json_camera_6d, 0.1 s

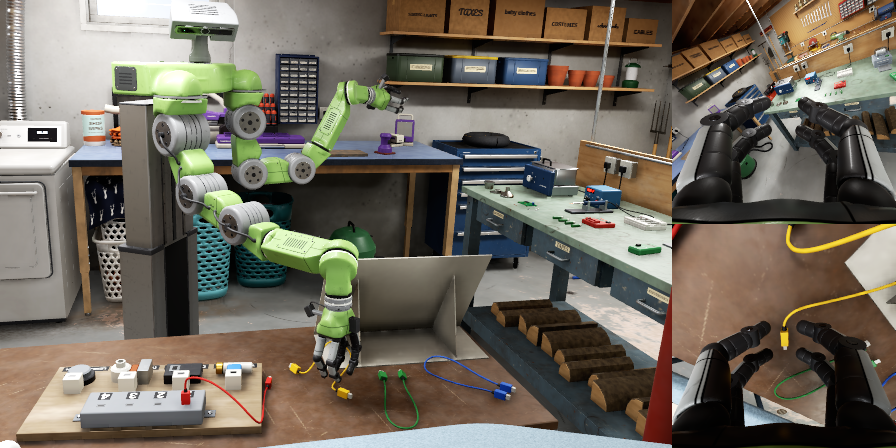R 3 325 1360, -1 97 22, 58 -17 79, 28, tips 18 -22 146, 18 22 147, -18 22 146, -18 -22 146. L 232 -455 2252, 75 -4 66, 52 66 -54, 29, tips 18 23 147, 18 -23 146, -18 -23 146, -18 23 146. Base. Camera 726, 4 -96 -26
{"right": {"position": [0.003, 0.325, 1.360], "rotation": [-0.812, -0.142, 0.566, 0.583, -0.174, 0.793], "gripper": 0.028, "thumb": [0.018, -0.022, 0.146], "index": [0.018, 0.022, 0.147], "middle": [-0.018, 0.022, 0.146], "ring": [-0.018, -0.022, 0.146]}, "left": {"position": [0.232, -0.455, 2.252], "rotation": [0.412, -0.749, -0.519, 0.516, 0.661, -0.544], "gripper": 0.029, "thumb": [0.018, 0.023, 0.147], "index": [0.018, -0.023, 0.146], "middle": [-0.018, -0.023, 0.146], "ring": [-0.018, 0.023, 0.146]}, "base": [0.000, 0.000, 0.000]}

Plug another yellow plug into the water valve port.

{"right": {"position": [0.002, 0.340, 1.364], "rotation": [-0.817, -0.136, 0.561, 0.577, -0.183, 0.796], "gripper": 0.002, "thumb": [0.018, -0.014, 0.143], "index": [0.018, 0.011, 0.143], "middle": [-0.018, 0.012, 0.143], "ring": [-0.018, -0.011, 0.143]}, "left": {"position": [0.232, -0.455, 2.252], "rotation": [0.412, -0.749, -0.519, 0.517, 0.661, -0.544], "gripper": 0.029, "thumb": [0.018, 0.023, 0.147], "index": [0.018, -0.023, 0.146], "middle": [-0.018, -0.023, 0.146], "ring": [-0.018, 0.023, 0.146]}, "base": [0.000, 0.000, 0.000]}
